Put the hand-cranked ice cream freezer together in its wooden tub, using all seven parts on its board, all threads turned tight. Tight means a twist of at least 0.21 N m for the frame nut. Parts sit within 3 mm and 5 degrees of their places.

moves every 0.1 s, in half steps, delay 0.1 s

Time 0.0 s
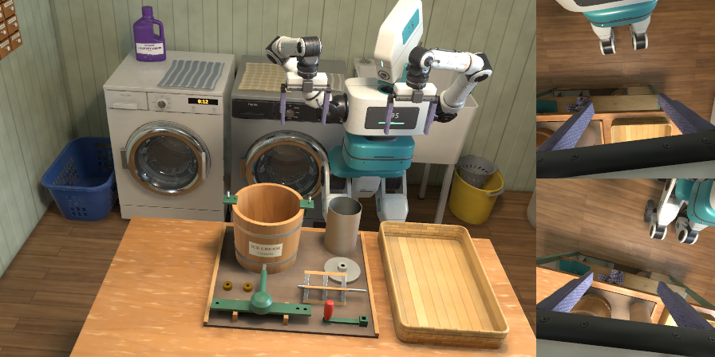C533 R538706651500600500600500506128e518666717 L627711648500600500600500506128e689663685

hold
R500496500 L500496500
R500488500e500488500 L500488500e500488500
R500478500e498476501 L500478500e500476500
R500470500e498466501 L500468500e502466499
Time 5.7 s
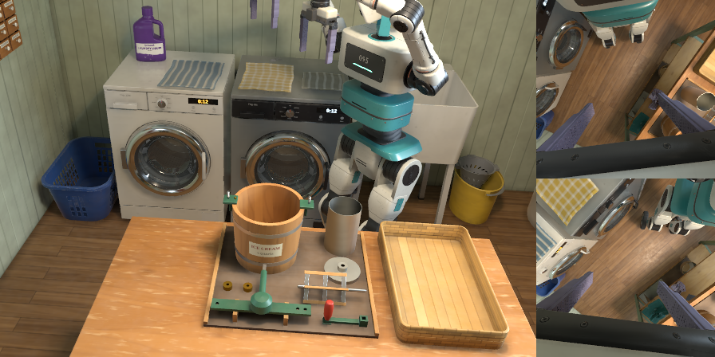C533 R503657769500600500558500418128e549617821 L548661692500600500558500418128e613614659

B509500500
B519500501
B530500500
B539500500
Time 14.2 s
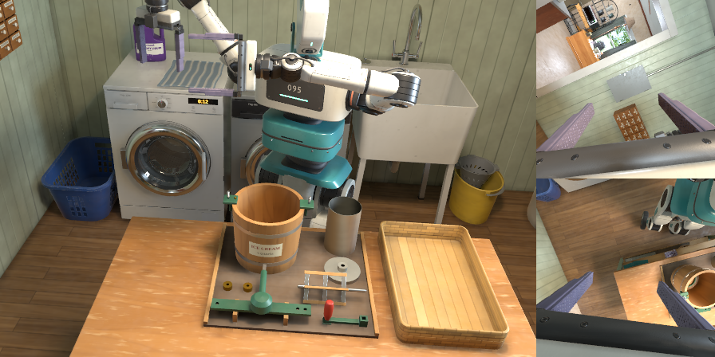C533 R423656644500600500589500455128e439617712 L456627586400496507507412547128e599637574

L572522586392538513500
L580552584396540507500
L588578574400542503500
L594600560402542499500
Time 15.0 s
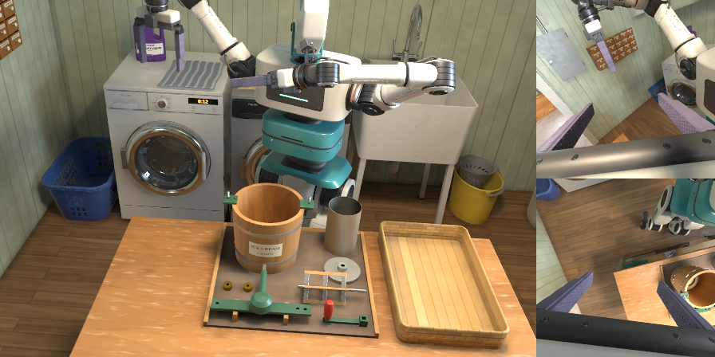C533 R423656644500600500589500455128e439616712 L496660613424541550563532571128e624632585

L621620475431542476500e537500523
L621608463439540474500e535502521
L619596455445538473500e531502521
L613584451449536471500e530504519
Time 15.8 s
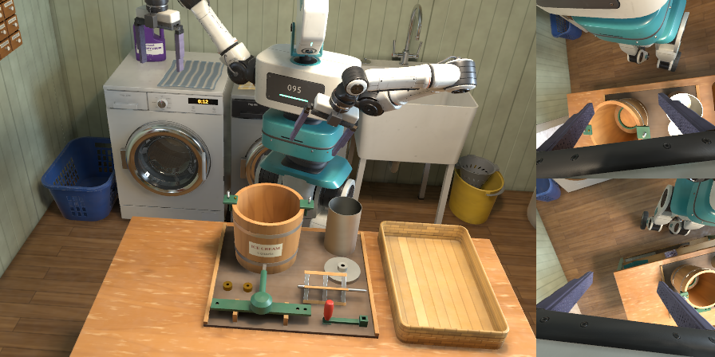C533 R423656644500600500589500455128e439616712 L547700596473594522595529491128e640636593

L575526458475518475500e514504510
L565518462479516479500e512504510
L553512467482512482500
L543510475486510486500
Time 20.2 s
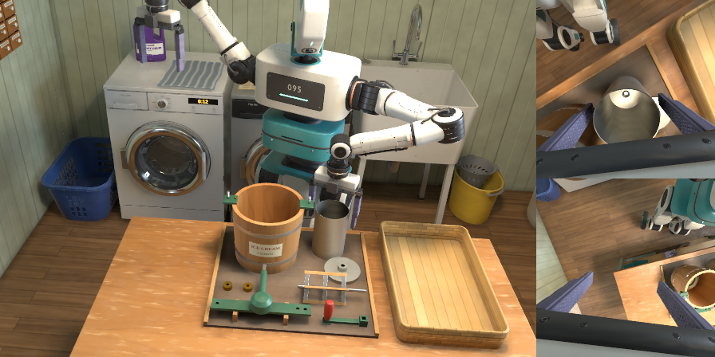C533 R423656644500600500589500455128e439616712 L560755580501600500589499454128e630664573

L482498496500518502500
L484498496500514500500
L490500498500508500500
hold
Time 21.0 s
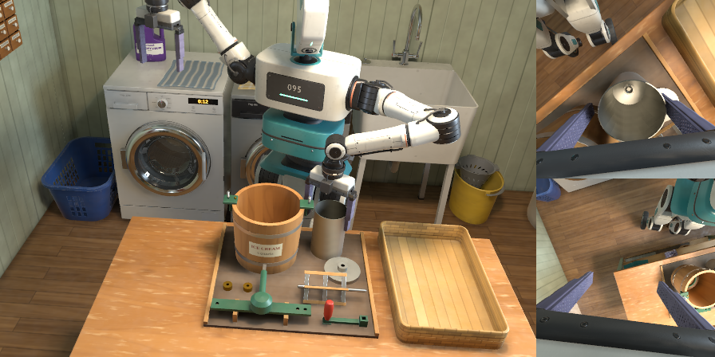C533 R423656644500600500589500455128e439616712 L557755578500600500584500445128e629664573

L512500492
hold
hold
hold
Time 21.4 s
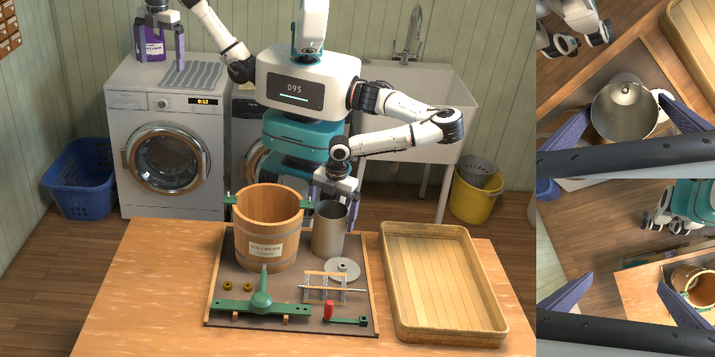C533 R423656644500600500589500455128e439616712 L559755577500600500584500445128e630665573

L500500500500500500460
L500500500500500500460
L500500500500500500460
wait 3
L500500500500500500460
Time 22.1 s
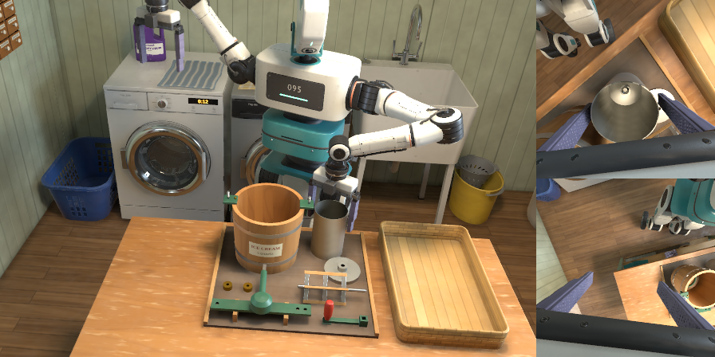C533 R423656644500600500589500455128e439616712 L559755577500600500584500445105e630665573

L500500500500500500490
L504492502500500500490
L512476506500500500490
L518450508e527480521
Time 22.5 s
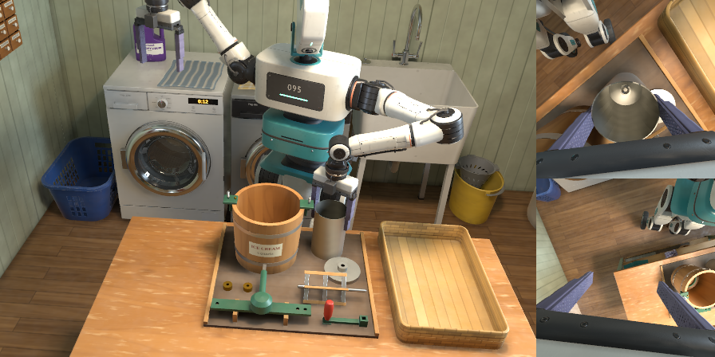C533 R423656644500600500589500455128e439616712 L560754578500600500584500445104e632664574

L520424507e531470527
L520408505
L520402503
L520400501
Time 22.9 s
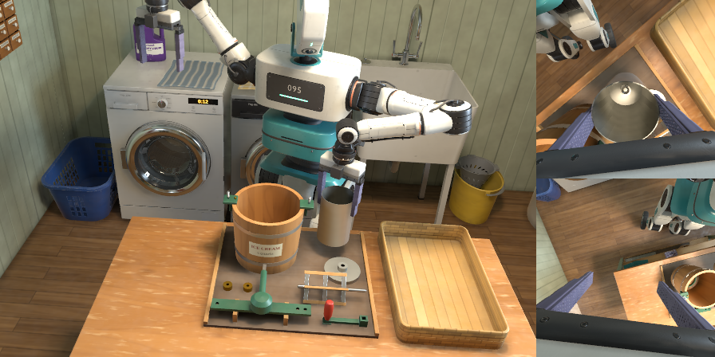C533 R423656644500600500589500455128e439617712 L564736579500600500584500445104e639659581

L520400501500498500500
L518400500
L512398498e506468516
L498400496498498498500e488456506
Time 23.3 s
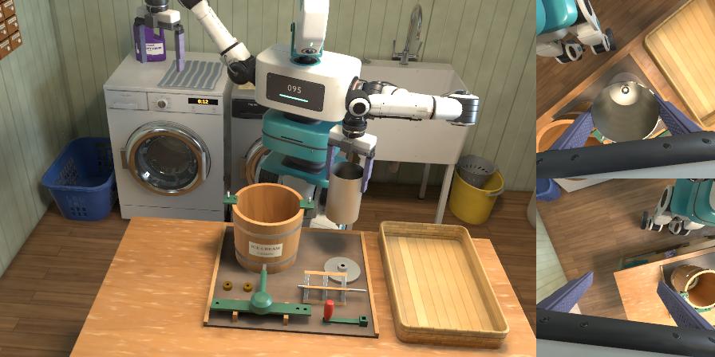C533 R423656644500600500589500455128e439617712 L568714579500600501584500446104e643654585

L480404495498496498500e470448497
L454416493500494500500
L430436490500494502500
L414458488500492500500
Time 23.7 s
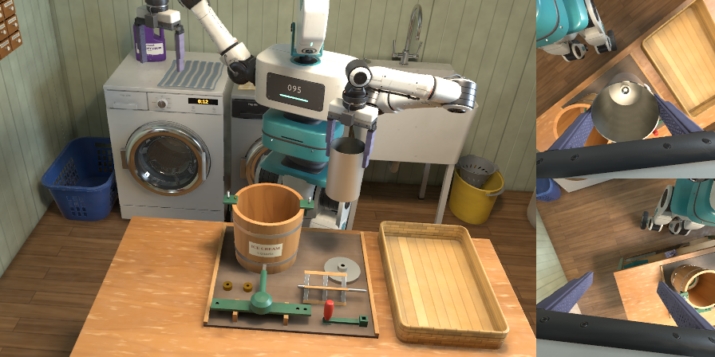C533 R423656644500600500589500455128e439617712 L562694578501600500586500449104e632642583

L404478488500492500500e411454478
L398492487498494502500e408462482
L398500487498494502500e408472486
L400504487500492502500e406482488
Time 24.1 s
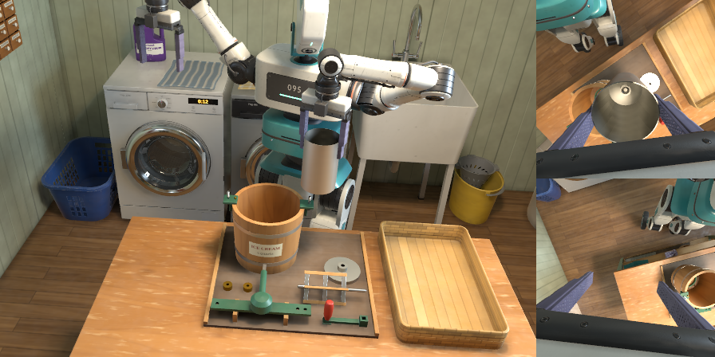C533 R423656644500600500589500455128e439616712 L540690575501600500588499453104e611633578

L400506485500492502500e406488492
L404514486498492502500e408496494
L412524488498494500500e416504496
L430528490498496502500e434508496
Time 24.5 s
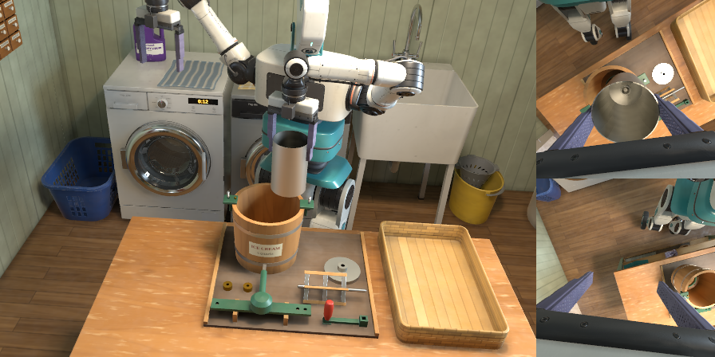C533 R423656644500600500589500455128e439617712 L518693573501600500591499459104e590632577

L454526493500496502500e458510497
L476518495
L492506498
hold
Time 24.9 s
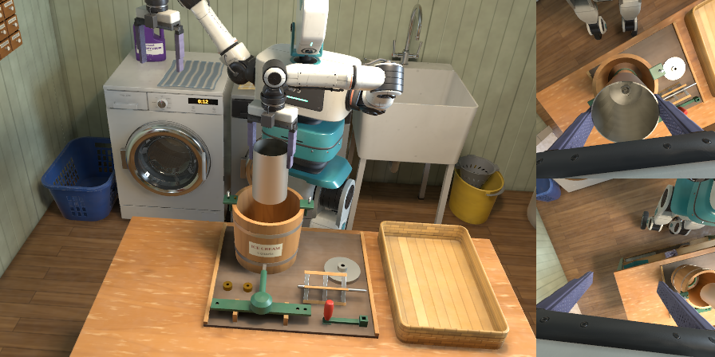C533 R423656644500600500589500455128e439617712 L509698571501600501592500461104e584634576

hold
L500518500
L500542500
L502570498
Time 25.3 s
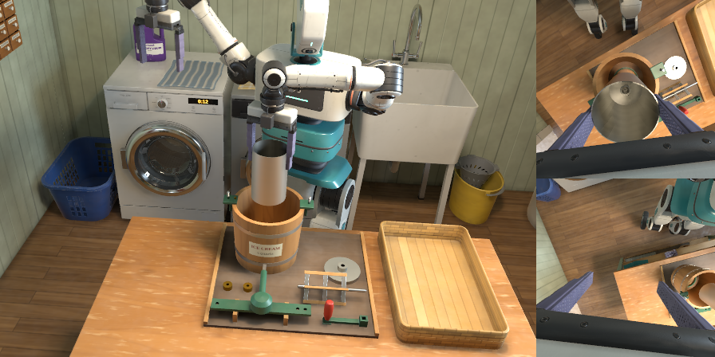C533 R423656644500600500589500455128e439617712 L509701571500600500592500461104e584636575

L502588498e498530484
L502600500e494532484
L500602502
L500602502
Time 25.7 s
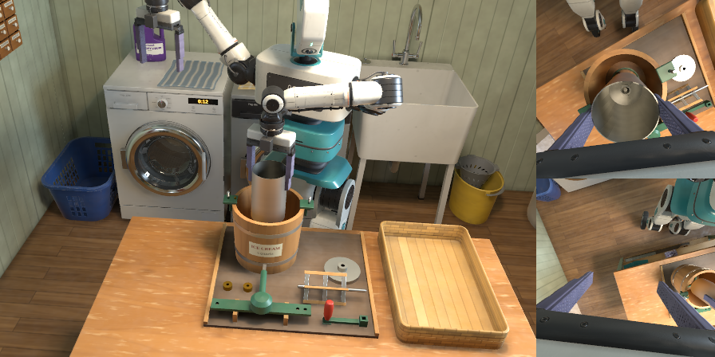C533 R423656644500600500589500455128e439617712 L509722571500600500592500461104e583644571

L502598500
L500578500
L500556502
L500540500
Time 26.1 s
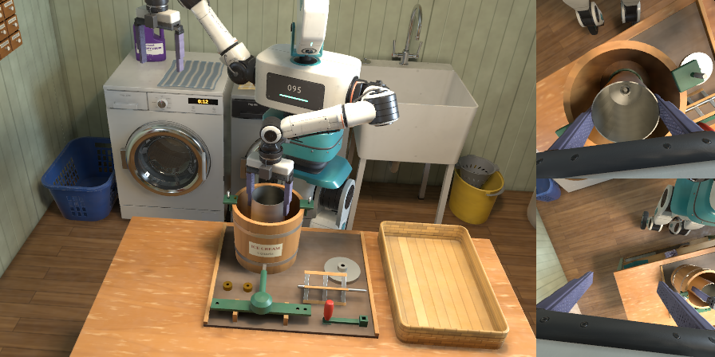C533 R423656644500600500589500455128e439617712 L509742571500600501592500461104e581653568

L500528500e490506500
L500522500e492504500
L500520500
L502512500
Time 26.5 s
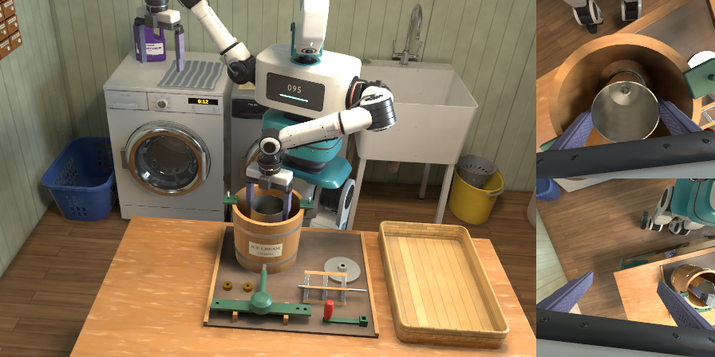C533 R423656644500600500589500455128e439616712 L509749571500600500592500461104e579655567

hold
hold
hold
L500502500500500500517
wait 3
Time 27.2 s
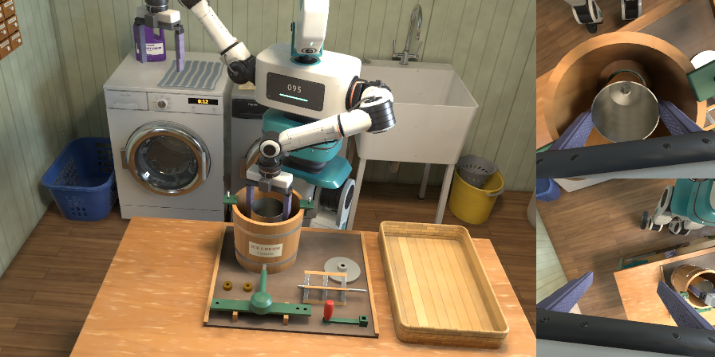C533 R423656644500600500589500455128e439616712 L510750571500600500592500461104e579655567

hold
hold
L500488500
L500470500
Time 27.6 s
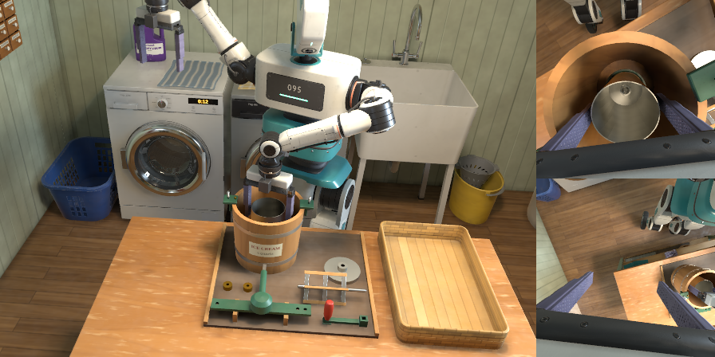C533 R423656644500600500589500455128e439616712 L510750571500600500592500461121e580655567

L500448500
L502426500500498500500
L506410498
L510402494500496500500e524454515
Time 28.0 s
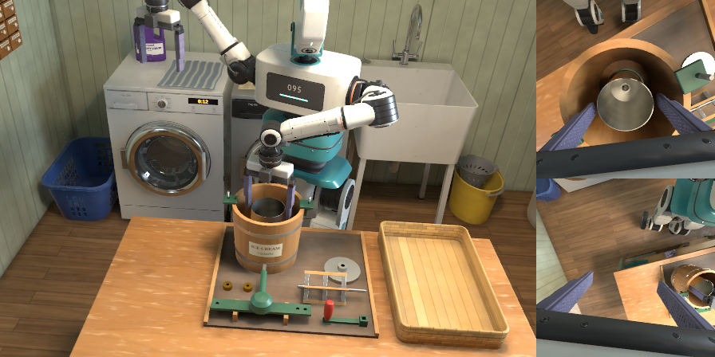C533 R423656644500600500589500455128e439616712 L510736571500600500592500461121e583648569

L522410483500490504500e542458513
L543428469502480508500e568474508
L563456460504472510500e588492504
L575484450506466512500e600510503
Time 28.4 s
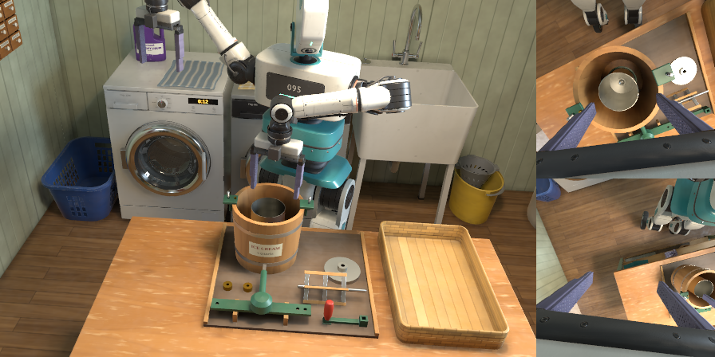C533 R423656644500600500589500455128e439617712 L517718566495600500596505472121e597642571

L577506446508462514500e604524505
L577522448510460514500e600534509
L575532450514456514500e594542512
L571542454518452516500e588546516
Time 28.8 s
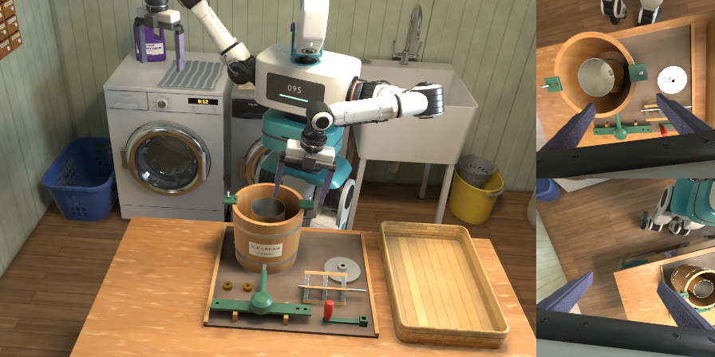C533 R423656644500600500589500455128e439617712 L534720554483599504599517502121e620649573

L567548456520450517500
L563552456524448517500
L561558458528446517500
L559562459528446517500
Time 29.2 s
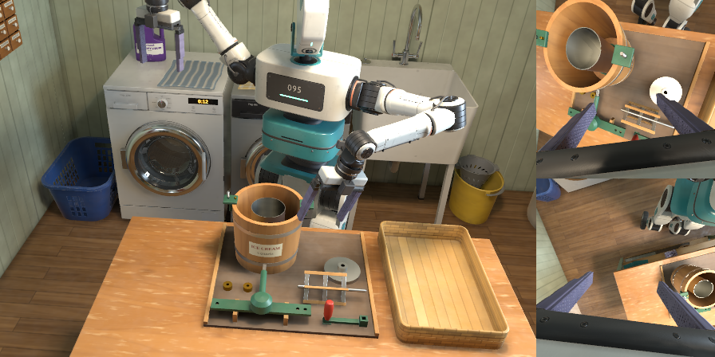C533 R423656644500600500589500455128e439617712 L549731544467594511586525544121e636661578

L557564459528446519500
L557562457530444519500
L557562457530444519500
L555564457530446519500
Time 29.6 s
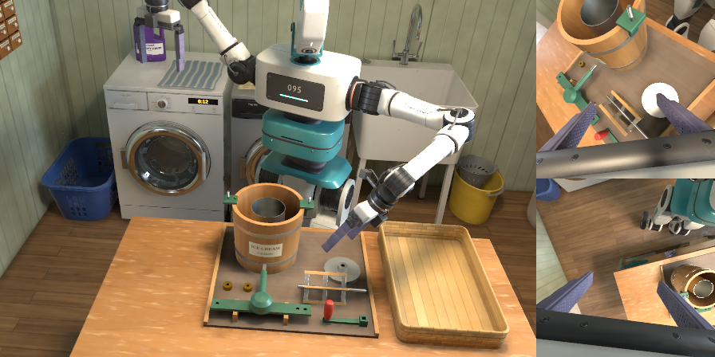C533 R423656644500600500589500455128e439617712 L562745535448584514555521581121e644671582

L553562457528446519500
L551556459526448517500
L545546465522458513500
L533534475516470510500e498512498
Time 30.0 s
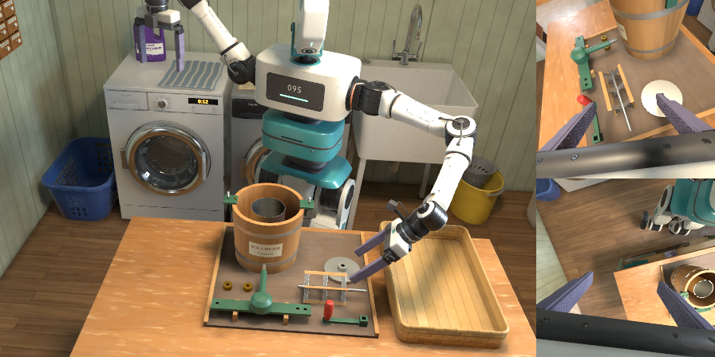C533 R423656644500600500589500455128e439617712 L574759526433574507517506598121e646678584

L516520484510484506500
L506508494502494502500
L500502500
hold
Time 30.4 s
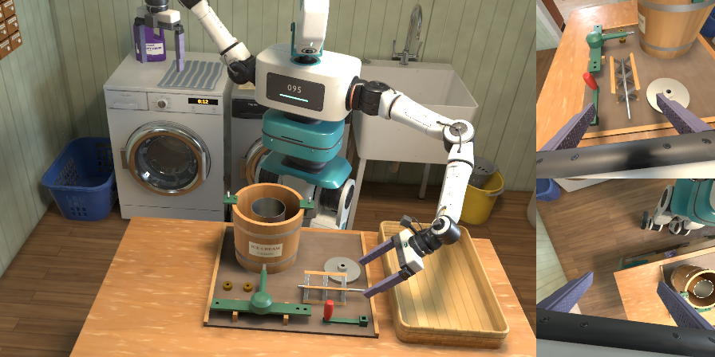C533 R423656644500600500589500455128e439617712 L578762523429571504505500600121e646679584

hold
hold
L494520502500500500460
L488540502502500500460
